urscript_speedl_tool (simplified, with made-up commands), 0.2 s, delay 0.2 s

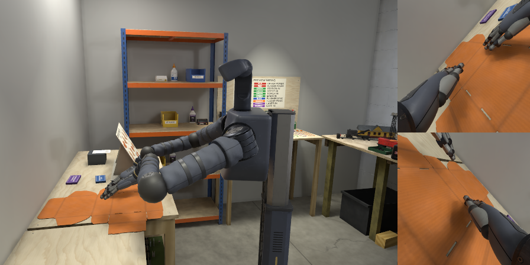R -356 602 1415, -6 100 -3, -85 -7 -53, 28, tips 55 104 75, 26 139 102, 4 154 102, -18 145 97, -39 118 91. L -306 552 1197, -5 100 0, 99 5 -13, 29, tips 55 -104 75, 26 -142 99, 4 -153 102, -18 -145 97, -39 -120 89. Base. Camera 607, 0 20 98, 100 -1 0

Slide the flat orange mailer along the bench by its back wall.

right: speedl(in_tool([0.000, 0.000, 0.000, 0.00, 0.00, 0.00]), a=5)
right: rq_move(180)
right: set_thumb([0.000, 0.000, 0.000])
right: set_index([0.000, 0.000, 0.000])
right: set_middle([0.000, 0.000, 0.000])
right: set_ring([0.000, 0.000, 0.000])
right: set_little([0.000, 0.000, 0.000])
left: speedl(in_tool([0.007, -0.002, 0.029, 0.00, 0.00, 0.00]), a=5)
left: rq_move(178)
left: set_thumb([0.000, 0.000, 0.000])
left: set_index([0.000, 0.000, 0.000])
left: set_middle([0.000, 0.000, 0.000])
left: set_ring([0.000, 0.000, 0.000])
left: set_little([0.000, 0.000, 0.000])
set_base([0.000, 0.000, 0.00])
